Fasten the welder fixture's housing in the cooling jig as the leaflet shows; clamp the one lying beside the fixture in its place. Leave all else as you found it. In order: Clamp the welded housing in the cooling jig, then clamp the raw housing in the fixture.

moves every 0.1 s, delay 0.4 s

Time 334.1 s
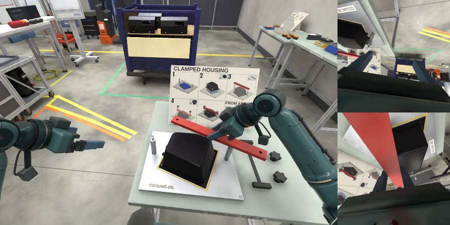C540 R532605344452585521458499409036e593596281 L435592330530574560411500546110e404606248 E491540

R501499499500500500500
hold
hold
R500501501
R500503502501500499500
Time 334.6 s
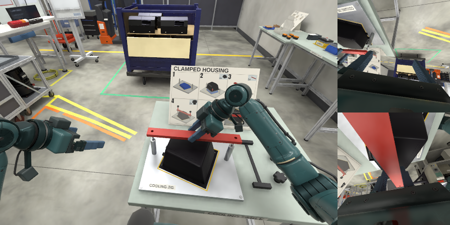C540 R519606345447585505489499401036e586595288 L435592330530574560411500546110e405606248 E491540

R499504502502500499500
R499503501
R499501500
hold
hold
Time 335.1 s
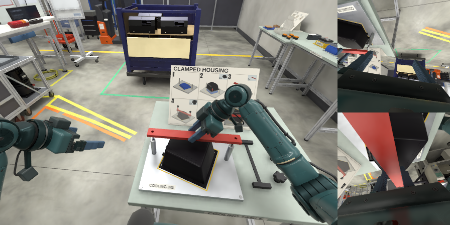C540 R519607345448585505489499401036e586595288 L435592330530574560411500546110e405606248 E491540

R500500500
R500502500
R500504500
R500505500
R500505500
R500505500
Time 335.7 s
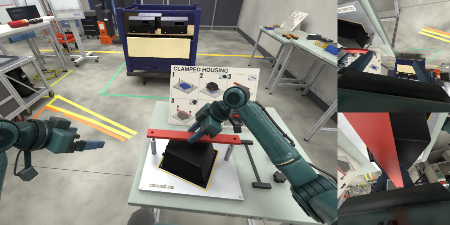C540 R518608345448585506489500401036e586596288 L435592330530574560411500546110e405606248 E491540

R500503500
hold
hold
R500500499500500499500
R500501499
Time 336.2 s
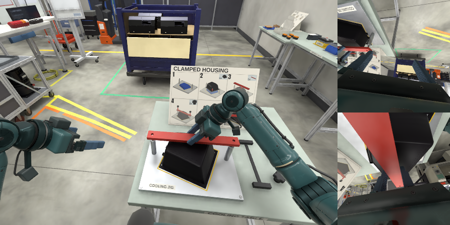C540 R518611346448585506489500401036e586596287 L435592330530574560411500546110e405606248 E491540

R500502500
R500503500
R500504500
R500503500
hold
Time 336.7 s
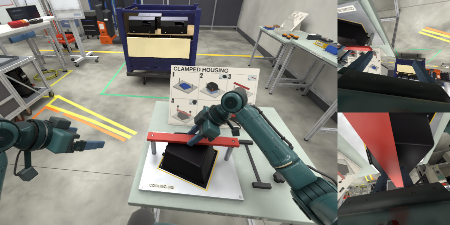C540 R518612345449586506489500401036e586597287 L435592330530574560411500546110e405606248 E491540

hold
hold
R501501500 L499501503492492501500e498493515
R500505500501500500521 L498503507484485501500e491483529
L497503509481482501500e486475535
R501498499500500500500 L497503508481481501500e486473534
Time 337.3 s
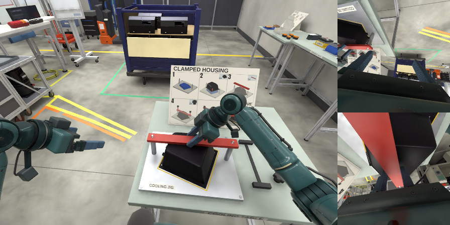C540 R518614345448585506489500401036e586597286 L435592330530574560411500546110e405606248 E491540

R503479499 L497502508481481502500e490472533
R508461500500499499504 L498502508481481502500e494471532
R525464500500496495500 L498502507481482501500e491467528
R542479498500494492500e529474505 L498502507481481501500e487461526
R553491498500493491500e541468497 L498501507481479501500e489457526
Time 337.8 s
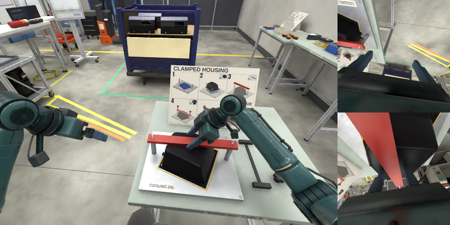C540 R519614345448585506489501401057e586596287 L434593334514589543402507518110e399594265 E491540

R557496499500492490500e541468493 L498501508481475500500e494460524
R557498499500492490500e537468490 L499501510486468499500e500469520
R556497499501492490500e534468488 L500501512491461499500e500473515
R557497498501493490500 L501500513496458499500e497474510
R557497499501493490500 L500500513499456499500e494473507
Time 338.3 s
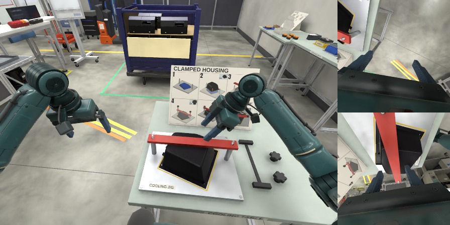C540 R537601345458591503498502400060e601583288 L432594338501599512402504479110e395574279 E491540

R556498499500492490500 L500500512500456499500e494474505
R557498499500492489500 L499500512500456500500e497479504
R557501500501493489500 L499500511500457500500e502488505
R555507500501493490500 L500500510500457500500
R550518499501493491500 L500501510500456499500
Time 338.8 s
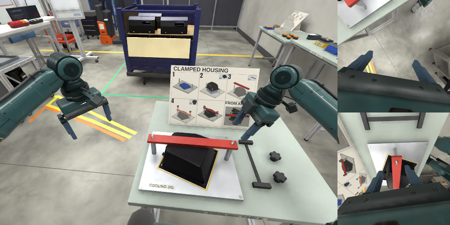C540 R567599344475597500512503401060e615569281 L432594344500600500442500419110e393560285 E491540

R544530499500494492500 L500501510500459499500
R535541499500495493500 L500501506500474500500
R528547500501496495500
R524550500501497496500
R521547500501498496500
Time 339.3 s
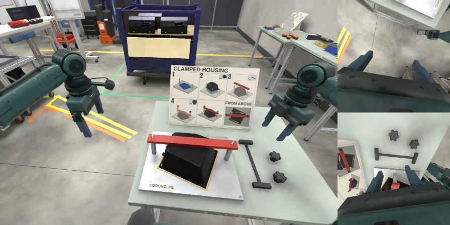C540 R595603343492600498526500403060e622563274 L432595350500600500517500402110e396558287 E491540

R512530500500499497500 L500500501
hold
hold
hold
hold
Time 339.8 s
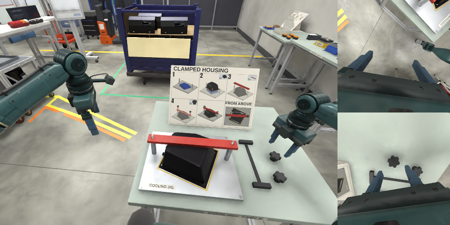C540 R609627343500600498531498405060e621567271 L432595351500600500532500405110e397558288 E491540

hold
R500500500 L500500499
hold
hold
hold
R500510500
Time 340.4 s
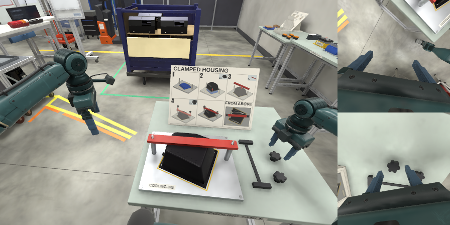C540 R609628343501600498531498405060e621567271 L432595351500600500532500405110e397558288 E491540

R500521500500499500500
R499526500 L501500500
R500523501
R500515501501500500500
hold
hold
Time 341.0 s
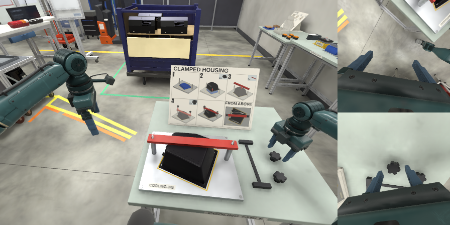C540 R609634343501600498532497405060e620570271 L432595351500600500532500405110e397558288 E491540

hold
R500500499500500500466
hold
hold
hold
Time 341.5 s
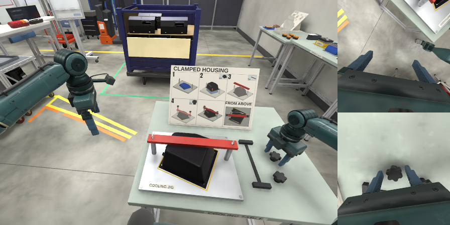C540 R609639343501600499532498405060e619571271 L432595351500600500532500405110e397558288 E491540

hold
hold
R498496500
R492479501500498500500
R486459501500496500500
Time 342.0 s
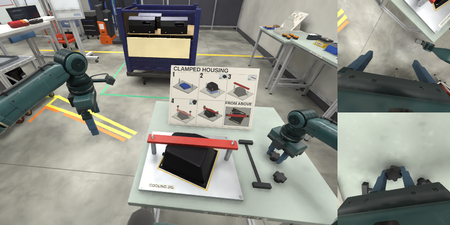C540 R609639343501600499532498405037e620571271 L432595351500600500532500405110e397558288 E491540

R482449500500495500500
R481448500499495500500
R480449500499495500500
R478451501500495500500
R470457501500493500500
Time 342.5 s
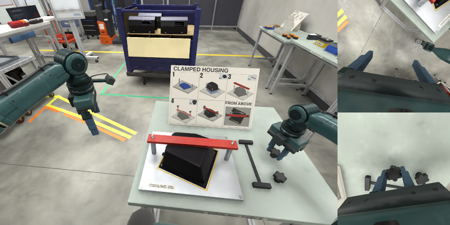C540 R605627343501600499536499407037e621567271 L432595351500600500532500405110e397558288 E491540

R461465501499490500500e490498521
R453478501499488500500e489495523
R448490501500487501500e487495524
R446499500500487501500e485497524
R445502501500486501500e482498526
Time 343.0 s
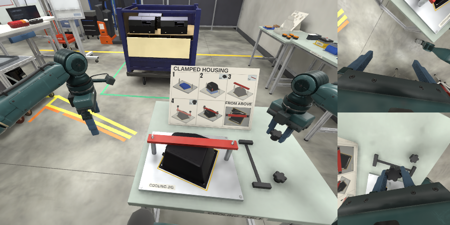C540 R592602344502600499546498411037e619564279 L432595351500600500532500405110e397558288 E491540

R445503501500486501500e478498528
R445503501500486500500e475499528
R445503501500487500500e473498528
R446503501500487501500e470497528
R446502501500487501500
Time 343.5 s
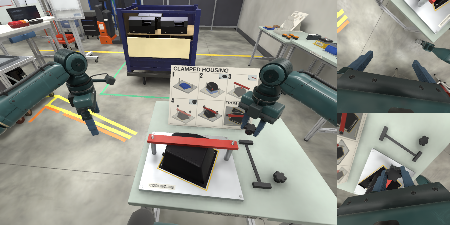C540 R564599344501600498566498425037e610562292 L432595351500600500532500405110e397558288 E491540

R445502501500486501500e464499525
R445503501500486500500e462495524
R446503501500486500500e460495522
R446503501500487501500
R445503501500487501500
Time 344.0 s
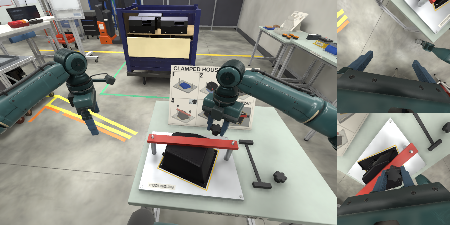C540 R535600345501600498582498443037e593561307 L432594351500600500532500405110e397558288 E491540

R445502501500486500500
R446502500500486500500
R446502501501487501500
R449503501501488501500
R468502501501492501500
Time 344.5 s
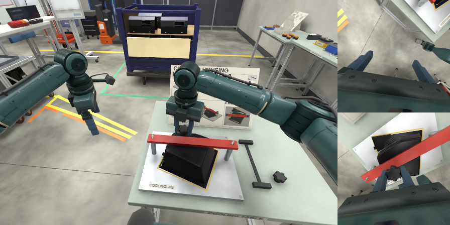C540 R506602346502600498594498466037e569560317 L432595351500600500532500405110e397558288 E491540

R488500500
hold
hold
hold
hold
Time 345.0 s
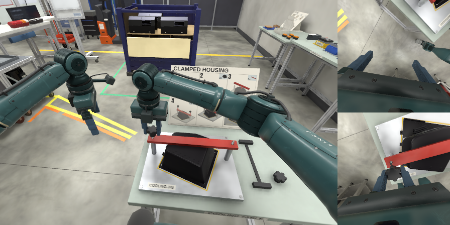C540 R484603346502600499599498485037e551559318 L432595351500600500532500405110e397558288 E491540

R501503502
R501505504501500500500
R500506505502500500500
R499505505
R499505504502500499500
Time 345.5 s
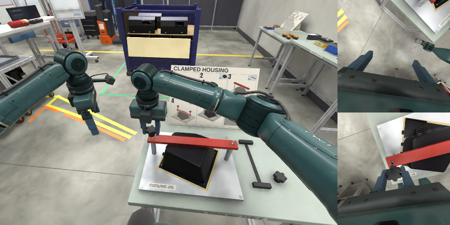C540 R483603346501600499599499485037e551559318 L432595351500600500532500405110e397558288 E491540

R500504504
R500503503501500500500
R500501501
hold
hold
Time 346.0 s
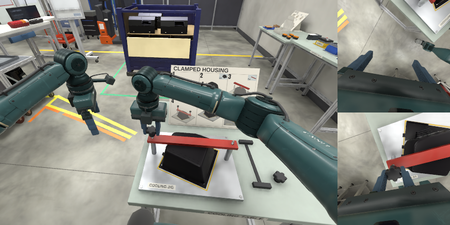C540 R483606349502600502599498485037e550560318 L432595351500600500532500405110e397558288 E491540

R500501500
R500502500
R501504500
R501505500
R500507500
R500507500
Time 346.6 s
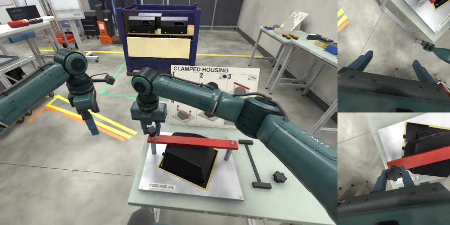C540 R483607349502600502599499485037e551560318 L432595351500600500532500405110e397558288 E491540

hold
R500501499
hold
R500501499501500500500
hold
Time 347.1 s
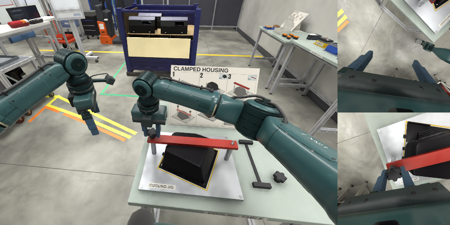C540 R484610349502600502599499485037e551561318 L432595351500600500532500405110e397558288 E491540

hold
R500501499501500500519
hold
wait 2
R500497501
R502478500
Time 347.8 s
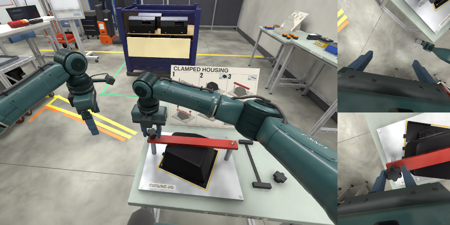C540 R484610349502600503599499485051e551562318 L432595351500600500532500405110e397558288 E491540

R507461498500501500504
R523465494499504501500
R540480491499508500500e540492500
R550493489499510500500e551489497
R553498488499511500500e554492492
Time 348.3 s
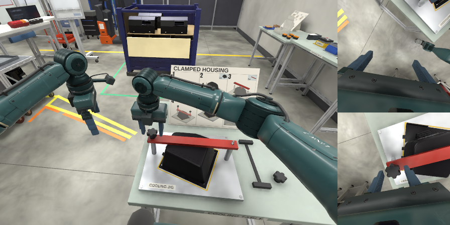C540 R485602349501600503599499484057e552558319 L432595351500600500532500405110e397558288 E491540

R553501487499511500500e552499487
R553502487499510500500 L502501500500500500460
R553502487499510500500 L514502500500499500460
R553501487499511500500 L527504499500499500461
R553501487498511500500 L533505499500499500500
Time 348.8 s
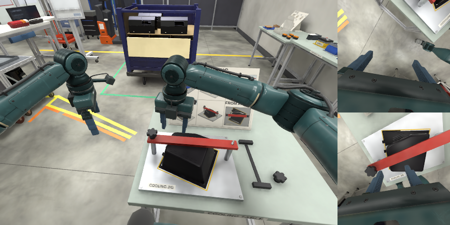C540 R509596343501600502595500467060e577555316 L432595351500600500532500405110e397558288 E491540

R552501488499511499500 L534505499500499500500e517501510
R552501488499510499500 L534505499500498500500
R552501488499510500500 L534504499
R553501488499511500500 L534505500499499500500
R552500488499511500500 L534505500499499500500
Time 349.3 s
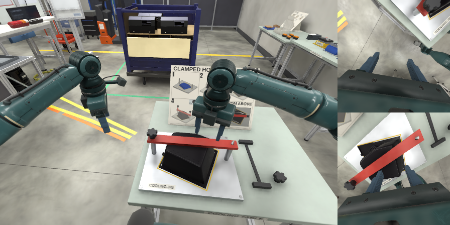C540 R537597336501600501587499450060e602555302 L445597351500600500534500406068e403560291 E491540

R552500488499510500500 L533505500500498500500
R551502488499510500500 L533505499
R551508488499511500500 L534505499500499500500
R549515489500510500500 L534505499500499500500
R544525490500509500500 L534505500500498500500e525498507
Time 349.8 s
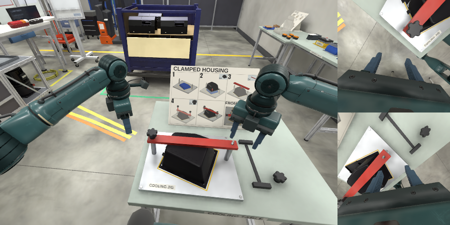C540 R564597330501600500575499434060e620550282 L463599351500600499536499407065e415561296 E491540

R539533491499508499500 L532505499
R532540493499507500500 L520502500
R529544494500506500500 L507501500
R526546494500505500500
R524543494500505499500
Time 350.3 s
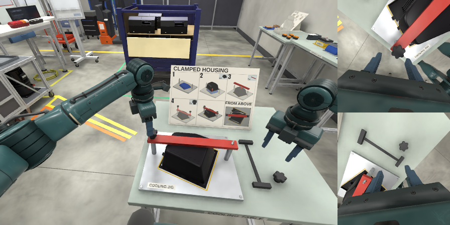C540 R589607324501600499563498422060e629543263 L480602350499600499539499408065e428561300 E491540

R515527496
hold
R501500500
hold
R500502500
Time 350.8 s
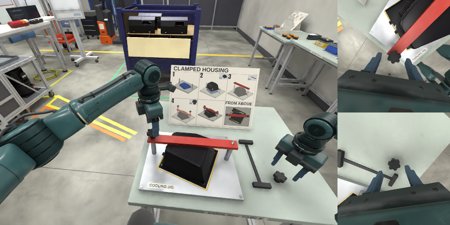C540 R602628321502600498556497417060e629543259 L482602350500600499539499408065e429561300 E491540

R499510500
R498519501
R498524501
R499523501
R499515500
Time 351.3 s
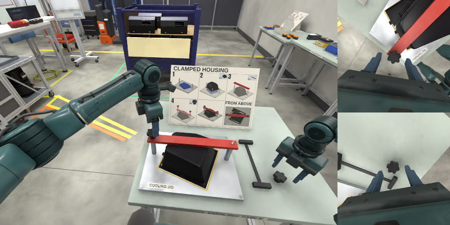C540 R602629321502600498556498417060e629544260 L482602350500600499539499408065e429561300 E491540

R499505500501500501466
R500500500
hold
hold
hold
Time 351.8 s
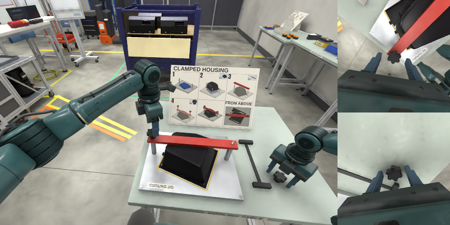C540 R601638321501600499556498417054e629547263 L482602350500600499539499408065e429561300 E491540

hold
R499496500500499500500
R497479501500497500500
R494459503500494500500
R493448504500493500500
R491448504499491500500
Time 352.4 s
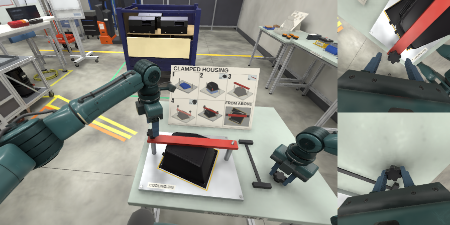C540 R601638321501600499556499417037e629547262 L482602350500600499539499408065e429561300 E491540

R486451506499486500500
R478456510499480500500
R469467514500472500500
R463479517500465500500e491512531
R459490518500462500500e487512536
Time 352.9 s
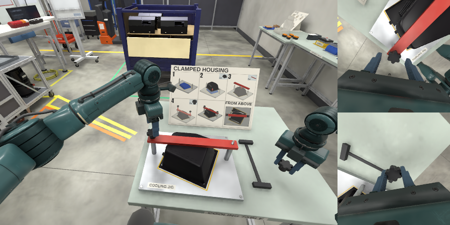C540 R598616323501600499566498425037e630542259 L482602350500600499539499408065e429561300 E491540

R459496519500462501500
R459500518499462501500
R459500518500462501500
R459500518500462500500
R462500517500465500500
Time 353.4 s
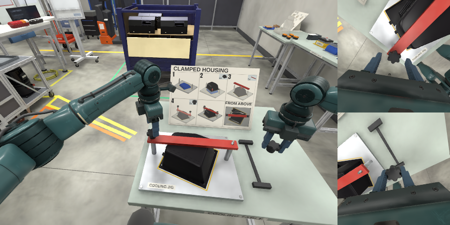C540 R580603331502600499596498473037e624548275 L482602350500600499539499408065e429561300 E491540

R476500511500478501500
R491500504501492501500
hold
R501500499500500500500
hold
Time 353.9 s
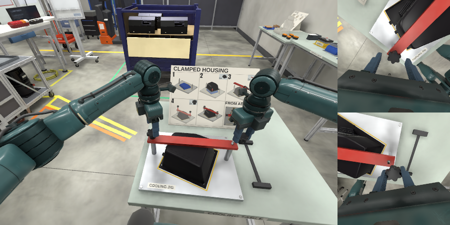C540 R559603340502600498592499538037e613554291 L482602350500600499539499408065e429561300 E491540

hold
R500503501500498500500
R499505502500497500500
R499506502499496500500
R499505502500496500500
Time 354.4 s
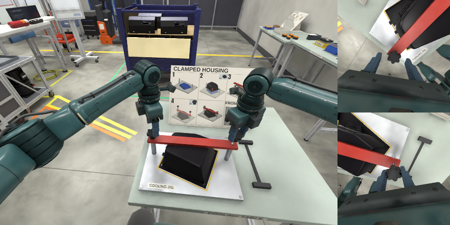C540 R558604340501600499591500541037e613554291 L482602350500600499539499408065e429561300 E491540

R500503501
hold
hold
R500500500
L500501500500500500491
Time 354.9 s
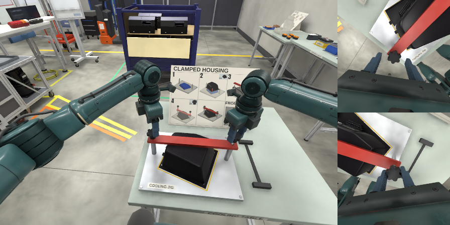C540 R558606341501600498589500546037e612555292 L482602350500600499539499408065e429561300 E491540

R500502500 L500505499
R500504500 L499510498
R499506500500499500500 L499512497
R499506500 L499513497
R499507500 L499513497501500500500
R499507500 L499512498
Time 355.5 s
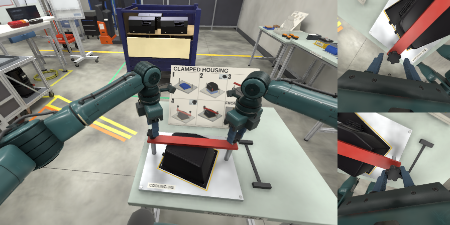C540 R558607341501600499589500546037e612555292 L482604350500600499539499408056e429562300 E491540

R499505500 L499507499
hold
L499500500
hold
L500500500500500500470
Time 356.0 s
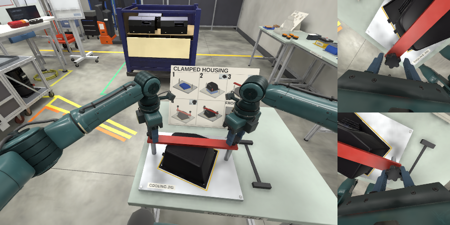C540 R558610341502600499588499547037e612556292 L482610348500600500539500408056e428566298 E491540

hold
hold
hold
hold
hold
R498501500500504500500e500497501 L501500498499505500500
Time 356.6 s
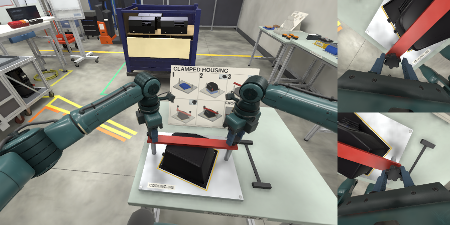C540 R558610341502600499588499547037e612556291 L481610349500600501539501408038e427566298 E491540

R498501500500524500500 L501501498499525500500
R498501500500546501500 L501501498500547500500
R498501500500557501500 L501501498500558500500e495491502
R498501500500559500500 L501501498500561501500
R499501500500559501500 L501501497500561501500
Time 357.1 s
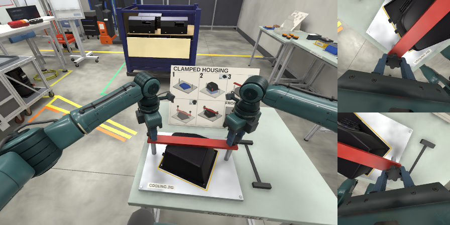C540 R558610341502600499591499542037e612556292 L481610349499600500533501406037e427565298 E491540

R499501500501559501500 L501501497500561501500
R499501499501560500500e502499498 L501501497500561501500
R499501499501560501500 L501501497500562501500
R499501499501559501500 L501501497500561501500e499492502
R499501499501560501500 L501501497501561501500
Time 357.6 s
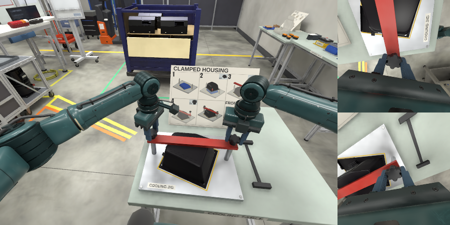C540 R558610341500600499584499445037e613557291 L481610349500600500436500423037e426561299 E491540

R499501499501559501500 L501501497501561501500
R499501499501559500500 L501501497500561500500
R499501499501559500500 L501501497500561500500e498493501
R499501499501559500500 L501501497500561501500
R499501498501560500500 L501501497500562500500
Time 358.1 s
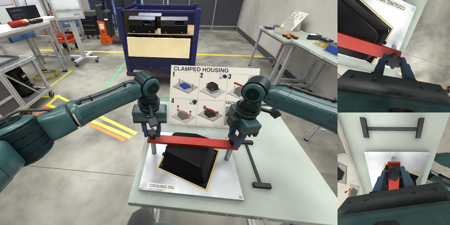C540 R558610341499600500491500400037e613558290 L481610349500600500402500522037e425558300 E491540

R499501498501560500500 L501501497501562500500
R499501498501559500500e500501500 L501501497501561500500e499494501
R499501498501559500500 L501501497501560500500
R499501498501559500500 L501501497501561500500
R499501498500559500500 L501501497501561500500
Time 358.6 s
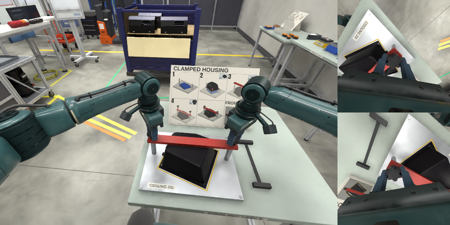C540 R558610341500600501408500460037e612560290 L481610349500600500475500597037e425555300 E491540

R498501498500559500500 L501501497501561500500
R498501498500560500500 L501501497500562500500e500495501
R498501498500559500500 L501502497500561500500
R498501498500559500500 L501502497500561500500
R498501498500559500500e498503501 L501502497500561500500
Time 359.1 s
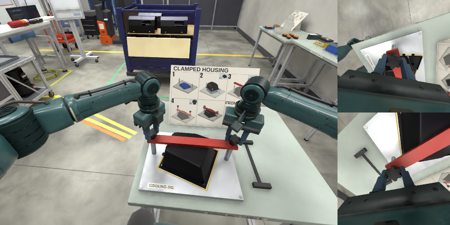C540 R558610341502600501421500561037e612562290 L481610349499600500574501567037e424553300 E491540

R498501499500555500500 L501502497500557500500
R498501499500535500500 L501502497500537500500
R498501499500514500500
hold
L501501497500501500500
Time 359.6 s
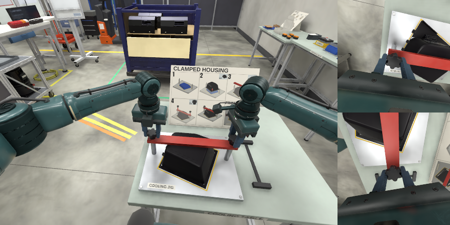C540 R558610341502600500515500599037e611564290 L481610349499600500594501466037e424552301 E491540

R498501499500500500519 L501501497500501500519
hold
hold
hold
hold
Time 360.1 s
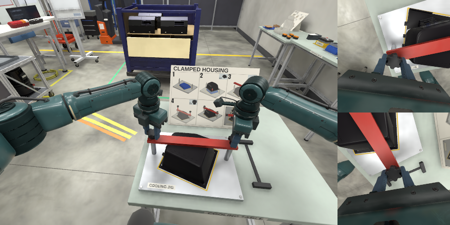C540 R558610341502600499536500593037e610565290 L481610349499600500584501446037e424552301 E491540

hold
hold
hold
R500500500500496500500 L500501500500496500500
R500500500500476501500 L500500500500476499500e500498501
